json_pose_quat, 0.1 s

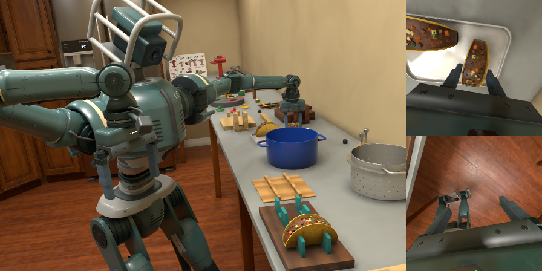R 320 -302 258, 0 -1 -100, 0 -100 1, 110. L 167 784 59, 1 0 -100, 80 60 1, 53. Base. Camera 860 -709 543, -61 73 -29, 78 62 -10
{"right": {"position": [0.320, -0.302, 0.258], "rotation": [0.006, 1.000, 0.000, 0.000], "gripper": 0.110}, "left": {"position": [0.167, 0.784, 0.059], "rotation": [0.004, 0.449, 0.893, 0.004], "gripper": 0.053}, "base": [0.000, 0.000, 0.000]}

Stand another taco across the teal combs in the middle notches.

{"left": {"rotation": [0.004, 0.449, 0.894, 0.005], "gripper": 0.050}}
